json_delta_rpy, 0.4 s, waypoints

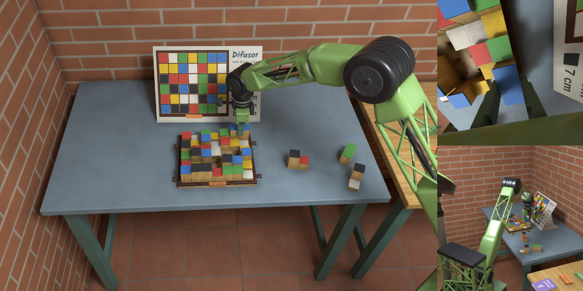R 940 151 67, 0 0 -100, 82 -57 0, 34. Base. Camera 221 805 1074, 52 -41 -75, -61 -80 1

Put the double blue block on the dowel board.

{"arm": {"position": {"x": 0.0, "y": 0.0, "z": -10.0}, "grip": 0.00}, "base": {"forward": -0.1, "left": -0.1, "turn_left": 0.0}}
